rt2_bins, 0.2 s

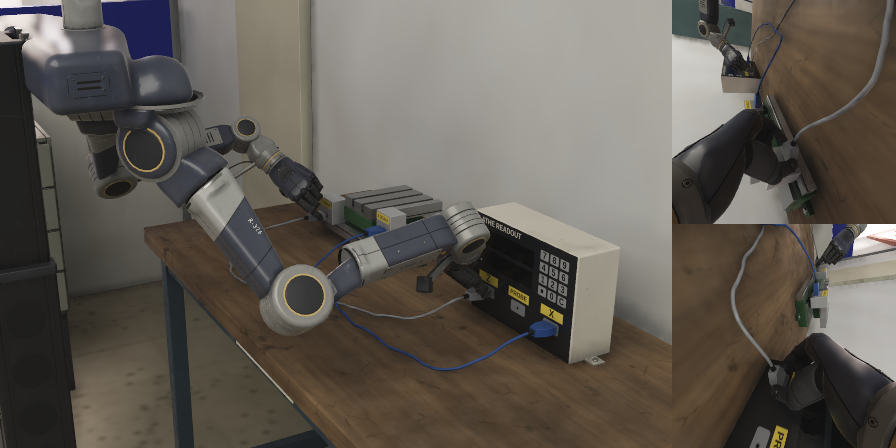R 629 -246 57, 64 0 -77, -4 100 -3, 14, tips 15 25 124, 15 64 126, 7 45 63, -10 42 56, -22 42 51. L 564 270 58, 65 -1 -76, 4 100 2, 13, tips 17 -27 124, 17 -67 125, 6 -45 63, -11 -43 56, -22 -42 51. Base. Camera -278 -1438 702, 44 84 -33, 88 -47 -1

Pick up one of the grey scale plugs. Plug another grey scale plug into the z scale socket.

0 131 127 128 129 128 128 254 128 128 128 128 128 128 128 128 128 128 128 128 128 128 128 131 129 128 128 128 128 255 128 128 128 128 128 128 128 128 128 128 128 128 128 128 128 128 128 128
